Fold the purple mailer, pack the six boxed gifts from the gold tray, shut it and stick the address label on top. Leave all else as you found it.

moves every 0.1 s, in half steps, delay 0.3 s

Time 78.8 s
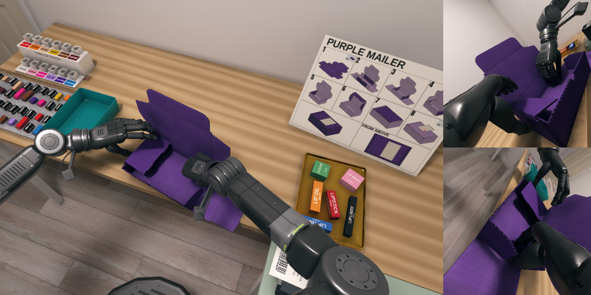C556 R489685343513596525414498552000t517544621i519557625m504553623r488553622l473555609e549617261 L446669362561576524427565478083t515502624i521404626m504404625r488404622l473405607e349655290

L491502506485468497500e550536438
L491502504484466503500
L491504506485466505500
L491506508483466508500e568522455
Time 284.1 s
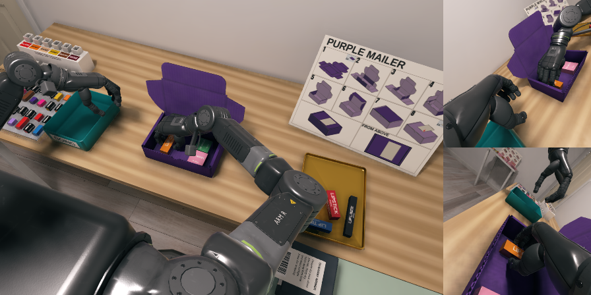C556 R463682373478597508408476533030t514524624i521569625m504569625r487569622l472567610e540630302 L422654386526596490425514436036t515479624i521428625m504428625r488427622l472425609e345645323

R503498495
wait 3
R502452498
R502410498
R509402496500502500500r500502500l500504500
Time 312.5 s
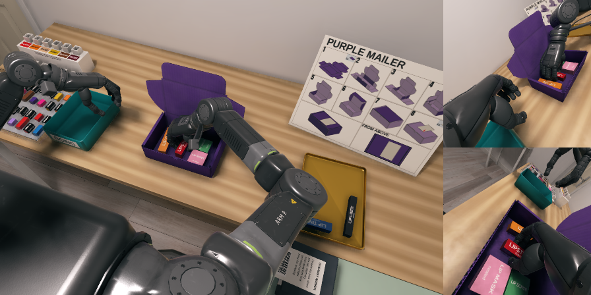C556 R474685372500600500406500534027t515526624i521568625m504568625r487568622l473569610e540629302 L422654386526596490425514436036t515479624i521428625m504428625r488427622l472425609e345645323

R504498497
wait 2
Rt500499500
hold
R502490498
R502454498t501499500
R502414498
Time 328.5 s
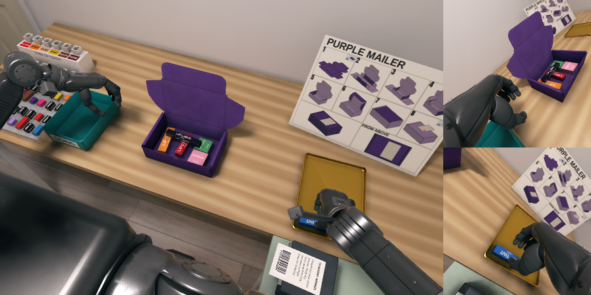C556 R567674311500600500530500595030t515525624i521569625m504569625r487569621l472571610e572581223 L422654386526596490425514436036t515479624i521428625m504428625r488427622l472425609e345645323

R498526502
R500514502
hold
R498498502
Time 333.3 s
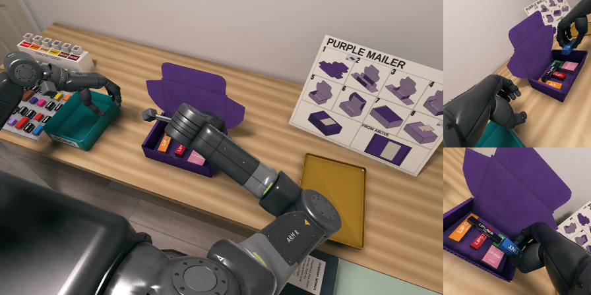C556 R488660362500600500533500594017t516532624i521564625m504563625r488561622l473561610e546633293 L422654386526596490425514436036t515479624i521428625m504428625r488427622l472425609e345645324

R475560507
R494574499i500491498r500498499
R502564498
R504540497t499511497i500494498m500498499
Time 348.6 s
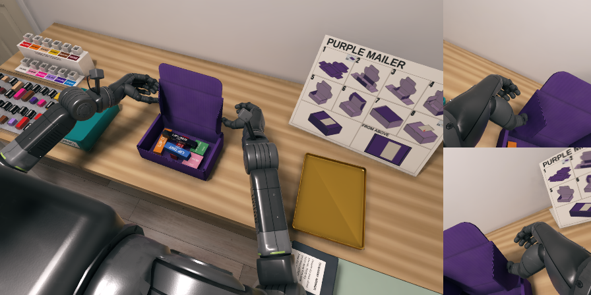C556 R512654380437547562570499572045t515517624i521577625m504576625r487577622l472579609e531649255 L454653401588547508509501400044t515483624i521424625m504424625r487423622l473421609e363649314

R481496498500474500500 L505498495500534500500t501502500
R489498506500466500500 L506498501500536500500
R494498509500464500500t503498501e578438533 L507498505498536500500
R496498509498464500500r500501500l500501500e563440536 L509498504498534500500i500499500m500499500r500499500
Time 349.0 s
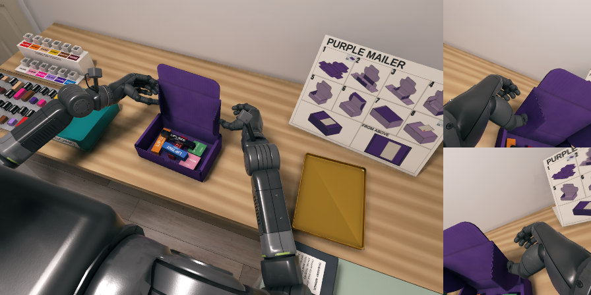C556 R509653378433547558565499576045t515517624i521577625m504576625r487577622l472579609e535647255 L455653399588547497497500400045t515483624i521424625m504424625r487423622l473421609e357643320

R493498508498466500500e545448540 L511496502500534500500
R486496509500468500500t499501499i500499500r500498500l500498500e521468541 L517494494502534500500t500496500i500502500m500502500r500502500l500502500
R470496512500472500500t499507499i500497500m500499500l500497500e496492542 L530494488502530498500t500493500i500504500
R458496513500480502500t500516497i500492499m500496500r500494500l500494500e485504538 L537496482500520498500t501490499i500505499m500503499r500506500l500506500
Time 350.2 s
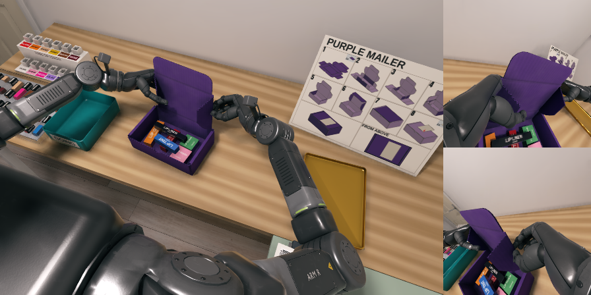C556 R498654382415548520523500597003t513544618i521559622m504565623r487568622l472570609e550631272 L465653396577546457451500413031t516475624i521429625m504429625r487432622l472430609e362632339

R519496486500504502500t500501500i500499500m500500499r500502500l500502500 L479500496500500502500t500501500i500500499m500500499r500500499l500499500
R533496481500506498500 L464498505501496504500m500499499
R550494475495508495500t499487503i500510502m500507501r500508500l500508500 L447496519500492510500t500502500i500498500m500498500r500499500l500497500
R559490477488508490500t500485504r500505500l500505500 L440490527499492516500m500499500l500498500
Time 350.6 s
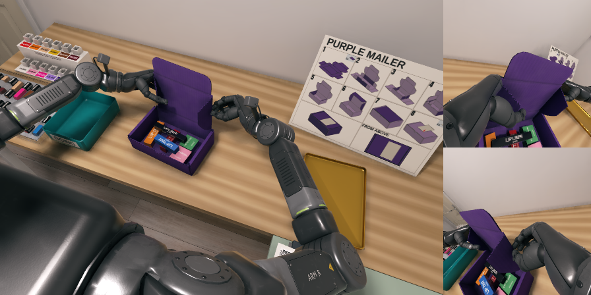C556 R499654382414548520523500597001t515544619i521558623m504562623r487562622l472564609e550631271 L464653396578546457451500413028t516473623i521430625m504431625r487432622l472433609e361633339

R561484479482506483500t501479504i500515502m500512503r500509500l500509500 L441482531501496524500m500499500r500499500l500498500
R554474483481502477500t501489502i500506501m500505501r500502500l500502500 L450472527502500530500t500504500i500495500m500495500r500495500l500494500
R540464485480498474500t501488501i500509501m500508501r500506500l500506500 L461462518503502534500t499512501i500488500m500487500r500485499l500484500
R526464488483498477500t500487500i500511500m500510500r500509500l500509500 L473464510504502530500t499521501i500481500m500482500r501477498l500483500
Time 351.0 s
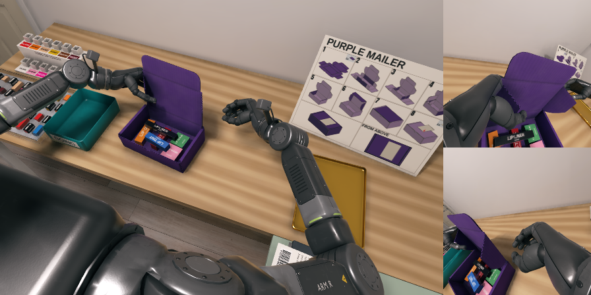C556 R509653377417552523528503596015t514535622i521564624m504567624r487569622l472571609e555628266 L454653399576551460456497410034t516477623i521428625m504429625r487431622l472430609e354629338

R511478492491498488500t500483500i500516500m500515500r500513500l500515499 L486478503504502518500t499522500i500484500m500484500r501478498l501485498
Rt500482500i500517500m500516500r500515500l500515498 Lt500512500i500491500r500489500
Ri500511500m500510500r500512500l500510498 Lt500503500r500499501l500496499
R500498500500500500500i500505500 Lt500498500
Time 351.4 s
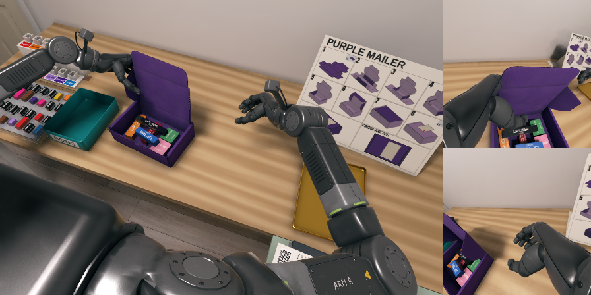C556 R518647375428568515530511595042t515519624i521576625m504577625r487576622l472578610e562618267 L445647404563567461457488410056t515488624i521417625m504417625r487416622l472416610e349619344

hold
Ll500499500
R488502502502506502500t500503500r500497500l500497501 L500498500t500495500i500506500m500505500r500505500l500503501
R466508511509516506500t500508500i500497500m500498500 L499496506502502498500t500494500l500505501
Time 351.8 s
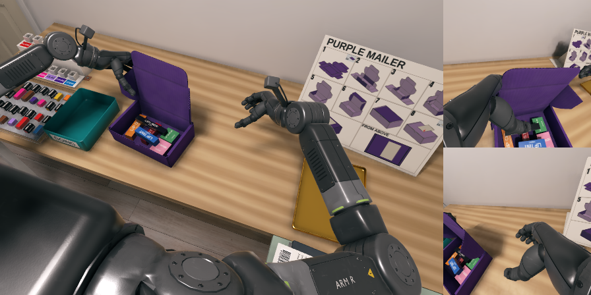C556 R519647374429569514530512595075t515502624i521592625m504592625r487592622l472594608e563617267 L445647404561569461457488411077t515499624i521408625m504408625r488407622l473407608e349618345

R446514517515522511500t500504500i500499500r500499500l500495502 L500494510t500490500i500510500m500510500r500509500l500509501
R439516521517524513500t500505500i500495500m500495500r500495500l500496501 L501494512502504498500t500498500i500502500m500501500l500504500
R439516523517526513500t500505500i500495500m500495500l500493501 L501494514t501491500i500505500m500502500r500507500l500503499
R439516523517526513500m500495500l500496500 L501494514504504499500t500497500i500504500m500503500r500502500l499498499
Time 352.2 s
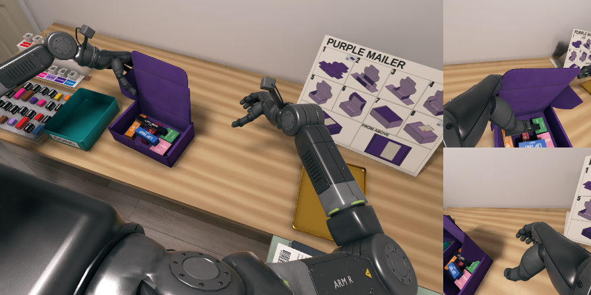C556 R516648376429567519534510593073t515504624i521592625m504591625r487590622l472592608e561619267 L445647405561569461456488411068t515495624i521412625m504411625r488411622l473412609e350618345

R439516521517526513500t500505500i500492500m500495500r500495500l500496500 L501494512t500492500i500510500m500510500r500506500l500504500
R441516521517526513500t500504500i500495500m500495500r500495500l500497500 L501494512502502500500t500489500i500512500m500512500r500511500l500509500
R452514516512522510500t500504500i500495500m500495500r500495500l500496500 L500494510502502498500t500489500i500512500m500512500r500512500l500512500
R475508507i500496500m500495500r500495500 L501496504t500490500i500510500m500511500r500512500l500510500
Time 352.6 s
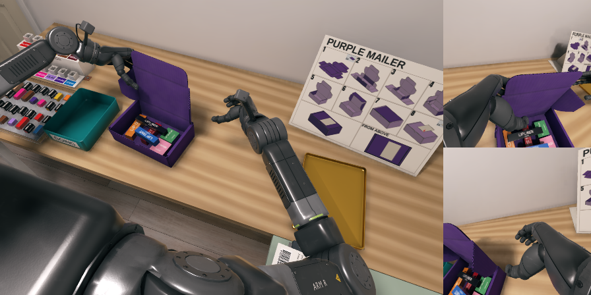C556 R503651382428556540550503586061t515510624i521586625m504586625r487586622l472584610e550633266 L445646408561569460454490412055t515487624i521418625m504415625r488418622l473417609e352618347

Rt500505500m500499500 Lt500492500i500505500m500504500r500505500l500504500
R504498499t500500501i500499500m500499500r500498500 Lt500497500i500504500m500504500r500504500l500505500
Rt500505500i500497500m500498500 Lt500497500i500505500m500504500r500505500l500505500
Rt500499500i500499500m500498500 Lt500496500i500505500r500505500l500505500
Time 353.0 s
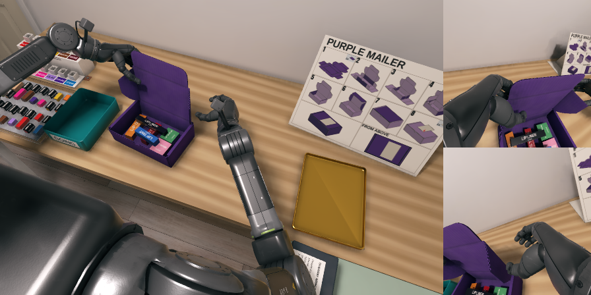C556 R493654386431548554562500578050t515515624i521580625m504580625r487580622l472580610e533646265 L445645410561569460452491412031t515476624i521432625m504430625r488430622l473428609e354618348

Li500505500m500504500r500505500l500505500
Ri500501500 Lt500496500i500505500m500504500r500506500l500505500
Lt500496500i500505500m500504500r500505500l500506500
Lt500495500i500505500m500504500r500506500l500506500
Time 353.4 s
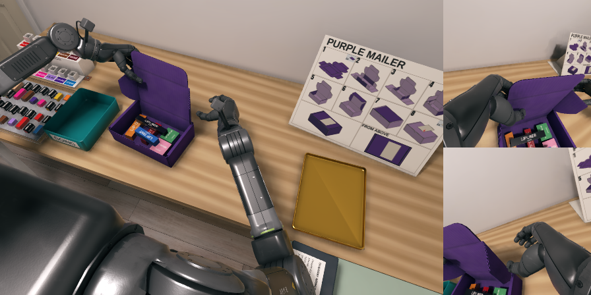C556 R493654386431548555562500578044t515518624i521577625m504578625r487578622l472580609e533646266 L445645410561569460453491412020t515471624i521438625m504435625r488437622l473434609e354618348

Lt500495500i500505500m500505500r500506500l500506500
Lt500495500i500506500r500506500l500506500
Lt500495500m500505500l500505500
Lt499495500m500505500r500501499
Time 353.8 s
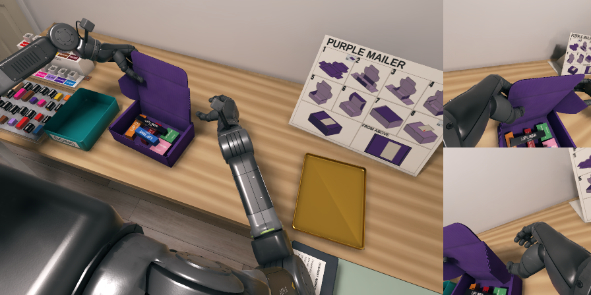C556 R493654386431548555562500578047t515516624i521577625m504578625r487578622l472580609e533646266 L445645410561569460453491412010t515466624i521443626m504440625r488443622l472440609e354618348

Lt500500499i500501499m500505500
L502502498t500495499i500504499m500500499r500502499l500502500
L502504498t501485495i499509497m500502499l500504500
Lt502474490i498514495m500503498r500503499
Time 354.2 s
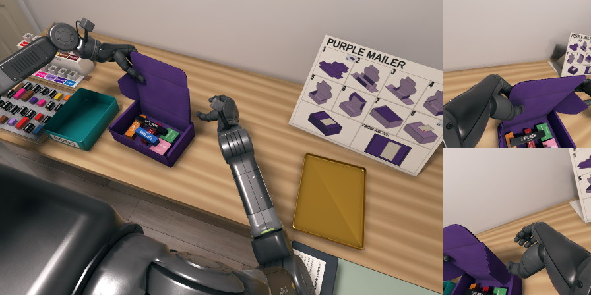C556 R493654386431548555562500578047t515516624i521577625m504578625r487578622l472580609e533646266 L445645410561569460453492412001t515463625i521447626m504445625r488447622l472447610e354618348

Lt503470486i498517492m500506497r501504498
Lr501505498l502503499
Li499518492m501507497
Lr500504498
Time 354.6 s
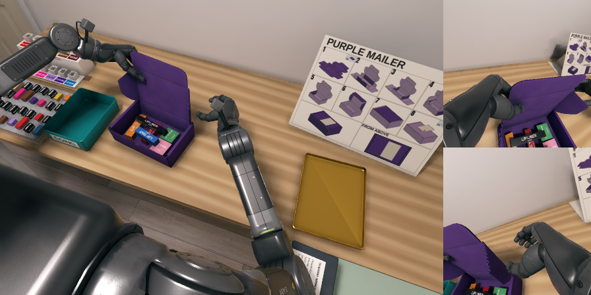C556 R493654386431548555562500578047t515516624i521577625m504578625r487578622l472580609e533646266 L445646410561569460453492412000t516461625i521448626m504447625r487447622l472449610e354618348

Lt503471487
R501496496 Lm500506497
R501496494
hold
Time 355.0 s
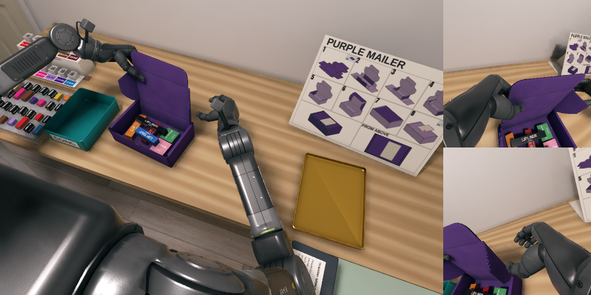C556 R493654386431548555562500578047t515516624i521577625m504578625r487578622l472580609e533646266 L445646410561569460452492412000t516460625i523448626m504448625r488448622l472450610e354618348

hold
hold
R482496502t500501500i500499500m500499500r500499500l500499500
R465496507502498500500
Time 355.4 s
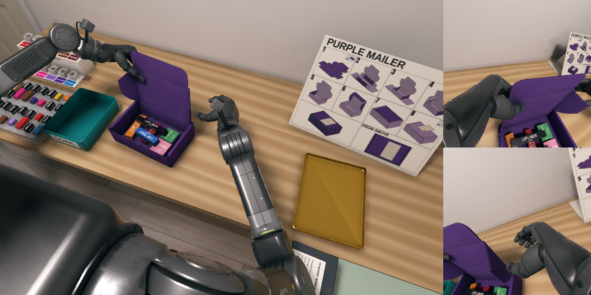C556 R493654385431548554562500578047t515516624i521577625m504578625r487578622l472580609e533646265 L445646410561569460452492412000t516461625i524449626m504448625r487448621l472451610e354618348

R459496511502490500500
R464496512500478500500e531474532
R468496511500468500500e558452543
R472496512500466502500t501502500i500497500m500498500r500497500l500498500 Lt501470486i495519491r501503499l502502499
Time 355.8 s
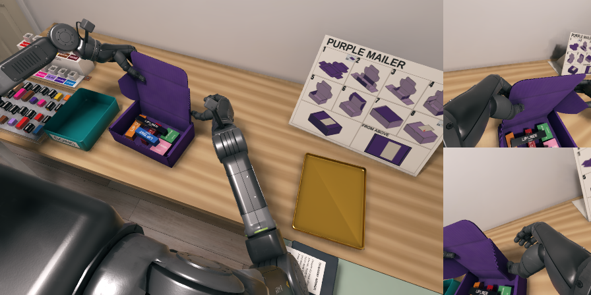C556 R488653387430547554561500579045t515517624i521577625m504577625r487578622l472579609e530647267 L445646410561569460452492412000t516461625i524449626m504448625r487448621l472451610e354618348

R469496517500470502500t501503500i500498500m500499500r500496500l500496500
R467496519500478500500t502512498i500494499m500497499r500494500l500494500
R471496516500488500500t503522495i500489498m500494499r500495500l500495500
R476498511t503516497i500492498m500496499
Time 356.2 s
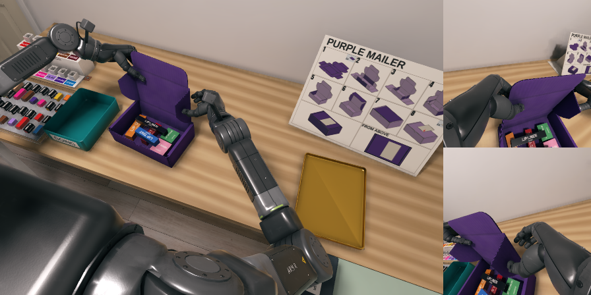C556 R481653389420547537542500591042t514518624i521575625m504576625r487576622l472578609e539639275 L445646410561569460452492412000t516461625i523449626m504448625r487448621l472451609e354618348

R484498510500500500500t502506500i500496500m500497500r500496500l500496500
R491498508t501496502i500501501m500498501r500495500l500495500
R497498505t501497502i500500501
Rt501502500i500498500m500497500r500496500l500496500
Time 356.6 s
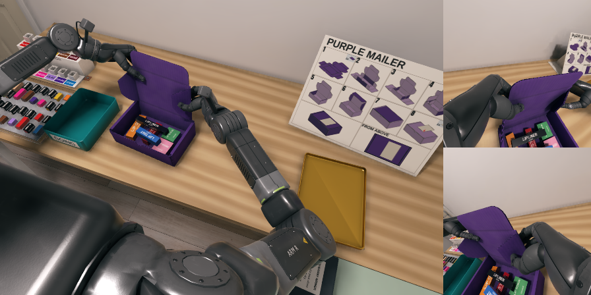C556 R475653392417547530534500594019t515535621i521566624m504571624r487570622l472573609e541634283 L445646411561569460453492412000t516460625i522448626m504448624r488448621l473451609e354618348

Rt501505499i500496499m500497499r500497500l500497500
Rt501507498i500496499m500496499r500497500l500497500
Rt501508498i500496499
Rt501508498i500496500m500497500
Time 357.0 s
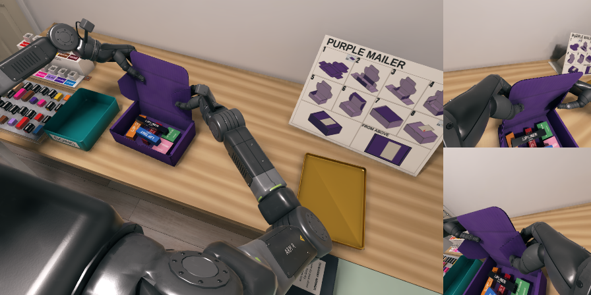C556 R474653393417547530534500594021t515531623i521566625m504568625r487565622l472567610e540634284 L445646410561569461453492412000t516460625i522448626m504448624r488448621l473451609e354618348

Rt501508498i500496499r500499500l500499500
Rt501509498i500494499m500497500r500498500l500498500
Rt501510497i500493498m500497499l500497500
Rt501510497i500492498m500497499r500498500
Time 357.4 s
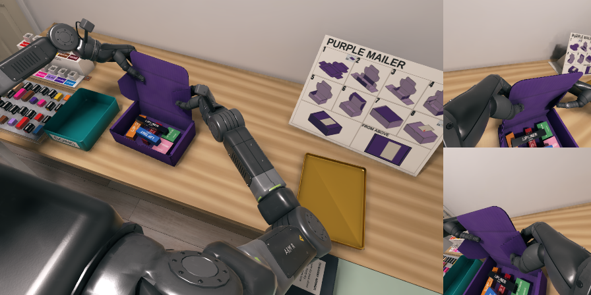C556 R474653393417547530535500594014t515535622i521563624m504565624r487563622l472565610e539634284 L445646410561569461453492412000t516460625i522448626m504448624r488448621l473451609e354618348

Rt501510497i500491498m500497500r500498500l500498500
Ri499491497m500497500r500498500
Rt501509497i499490497m500497500r500498500l500498500
Rt501511496i499489496m500497499r500498500l500498500
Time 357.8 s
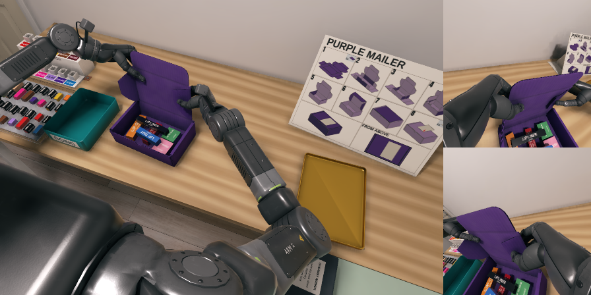C556 R474653393417547531535500594005t516541621i521560624m504561623r487561622l472562609e539634284 L445646410561569460453492412000t516460625i522448626m504448624r488448621l473451609e354618348

Rt501513495i500488496m500496499r500498500l500498500 Lt500477490i498515493m501505497r500501500l501500500
Rt501514495i500487496r500498500l500498500 L499500494500498502500t500492497i499505498m500502499
Rt501515494i500486496m500496499 L496498491500496502500t500501500i499499500m500499500r500499500l500499500
Rt502518492i499486495m500496498r500498500l500498500 L496496489500496500500t499501500i497498500m499498500l499499500
Rt501516493i499487495 L494498491500494498500m500499500l500499500
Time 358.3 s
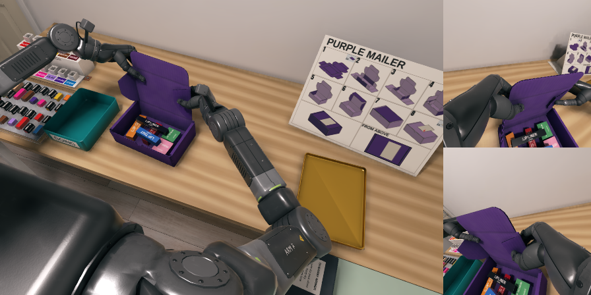C556 R474653393417547531535500594003t516541622i521559624m504559624r487558622l472560609e539634284 L445646410561569460453492412000t517461625i525449626m504448624r488448622l473451609e354618348

Rt501517493m501496499r501496498l500498500 L488498492499494496500t499500500i500499500m500499500r500499500l500498500
Ri500487495r501495498 L480498492499496496500t499502500i499497500m500497500r500497500l501497500
L476500491499496494500t499508499i500491499m500491500r500490499l500489500
Rt502521491i500485494m500495498r500496499 L472500492498494492500t500501499i499495499m500496500r500496500l500494500
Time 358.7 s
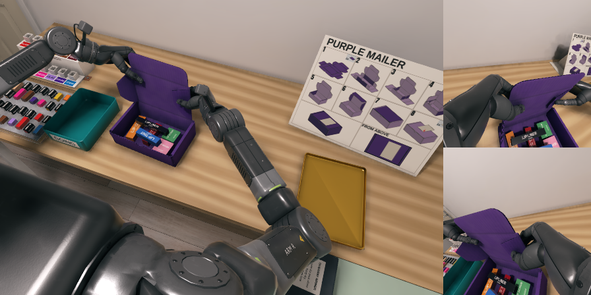C556 R474653393417547531535500594003t515541622i520558625m504558624r487557622l472557610e539634284 L443646409563568463456492411002t516463625i523446626m504446625r488447622l472450609e352618346

Rt503524489i499484493m500494497r500496498 L465502497500494490500t500505499i499491498m500493500r500494500l500493500
Rt503527487i499482492m500493497r501495498 L456504503499492488500t500508500i498488498m500491500r500495500l500491500e470500476
Rt502523489i499484493m500494497r501495498 L438510517501488484500t499516500i498483498m500485500r500487500l499484500e469504470
Rt503526487i499482492m500493497 L426514528502486479500t499508500i500498500m500494500r500496500l500493500
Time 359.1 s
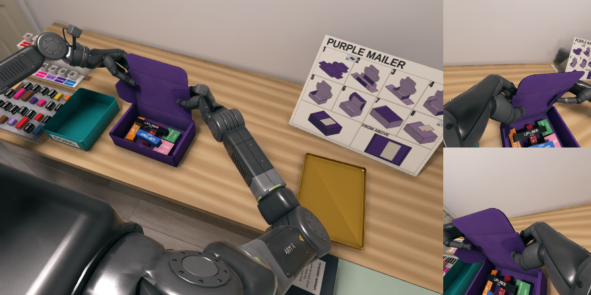C556 R474653393417547530535500594002t516540622i521558625m504557624r487556622l472556609e539634284 L438646408567565465459493409013t516467624i522438626m504439625r487439622l472442609e347619342

Rt501519491i498485494m500495498r500496498 L443516530500488480500t499509499i500500501m500495500r500494500l500492500
Rt501517493i497487495m500496498r500497499 L470518531501490484500t499507499i501500501m500497500r500495500l501494500
L505522534499490486500t499513499i500491501m500491500r500489500l500488500
L529526531497492486500t499507500i500496501m500497501r500494500l500495500
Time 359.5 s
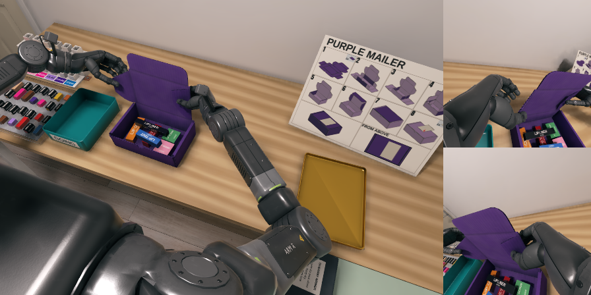C556 R474653393417547530535500594002t516541622i523558625m504557624r488556622l472556609e539634284 L425649412578556471467498406037t515479624i521427624m504427625r487431622l472430609e341620336

L537516511t499505500i500497500m500498500r500496500l500496500
L534504485t500501501i500502500m500503500r500501500l500501500
L531496473500502500500t501491500i500503499m500501499r500505500l500504500
L529496473500506500500t502483499i500507499m500503499l500505500
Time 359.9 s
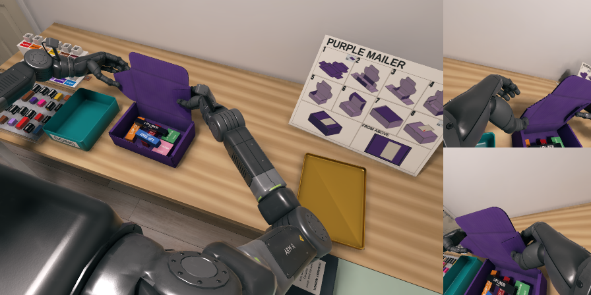C556 R474653393417547531535500594002t516541623i520558625m504557624r487555622l472556609e540634284 L426654419585547475472500404054t515491624i521422626m504421626r487422622l472421610e347627336

L525496481500516500500t502477497i500509499m500504499
L522494487500528500500t501487499i500505500m500503500
L525494491500534500500t499507502i500495501m500499501r500496500l500496500
L528494488500534500500t499509502i500498501m500501501r500501500l500502500
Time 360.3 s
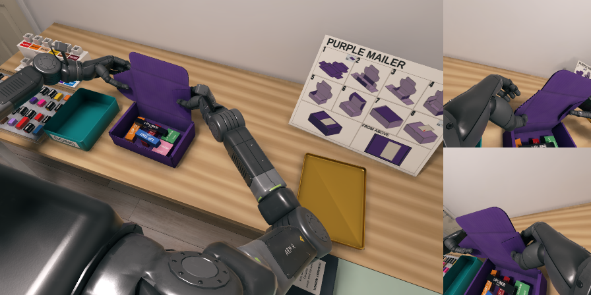C556 R474653393417547531535500594002t516541623i520558625m504557624r487555622l472556609e540634284 L433654415584546473469500405040t516480624i521427625m504424625r487427622l472424610e349628335

Rt501518492i500484494 L533496483500524502500t499503501m500499500r500505500l500505500
Rt500517493i500485494 L533496481500514502500t500491499i500505500m500502500r500507500l500507500
Rt501520491i500483493m500495498 L527498484t501485497i500507498m500503499
Rt501523489i499481492 L520500490500502500500t501491499i500505499m500502500
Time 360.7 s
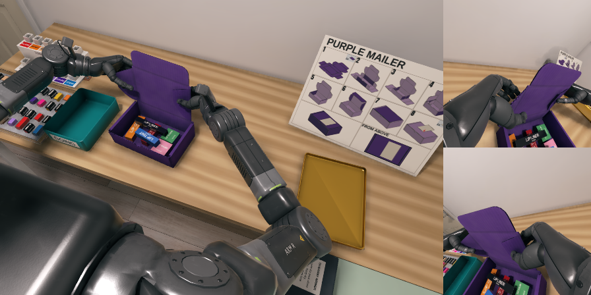C556 R474653393417547531535500594002t516541623i520558625m504557624r487555622l472556609e540634284 L438653412576546454448500415039t515480624i521427625m504426625r487426622l472424610e357627342

Rt501527487m500495498r500496499 L518502490i500508498r500503499
Ri499481491 L518502490t500498500i500509499
Rr500498499 Lt500496499i500510498m500501499r501504499
Rt501527486i499480491m501496498r500502500 Lt499495498i500510498
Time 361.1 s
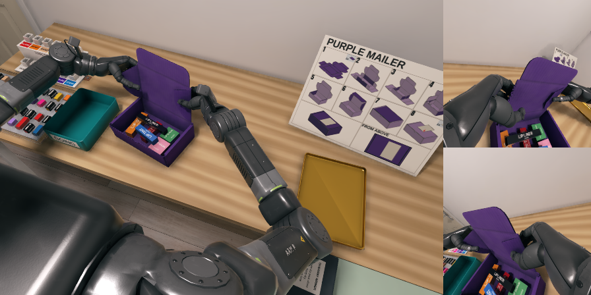C556 R475653393418547531535500594002t516540623i521558625m504556624r488553621l472556609e540634284 L442653410574547452445501416028t516471623i521428625m504428625r487431622l472430610e360627343

Lt499494499i500511498
Ri497481492r501500500
Rr501497499 Lt500494499i500512497m500501500r500504499
hold
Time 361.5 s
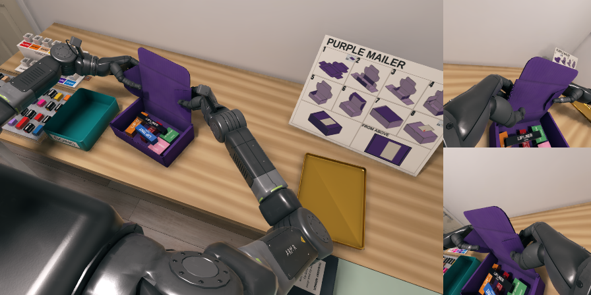C556 R475654393418547531535501594002t517540623i521558625m504555623r487552621l472556609e540634284 L443653410574547452446501416026t516470622i520429625m504428624r488432621l472430610e360628343

Lt500493498i500514497m500502500r500505499
hold
Lt499493498i500515496m500503499r501505499
L508502490498506500500
L508500490498508500500t499492498i501513497
Ri502480491r500499500 L507500492498510498500m501503499
